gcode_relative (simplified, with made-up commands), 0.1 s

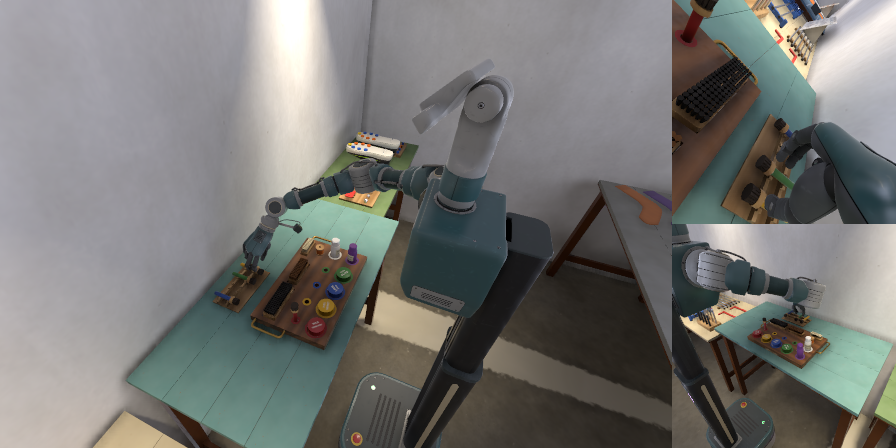R 625 -72 891, 22 1 -97, 4 100 2, 40, tips 15 19 125, 23 75 125, 6 74 125, -10 40 66, -21 39 59. Base. Camera 84 564 1754, 28 -71 -64, -92 -39 3

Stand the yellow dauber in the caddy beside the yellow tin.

G91 G1 X9.7 Y-5.6 Z-6.2 A-0.3 B-3.1 C0.5 S40.1
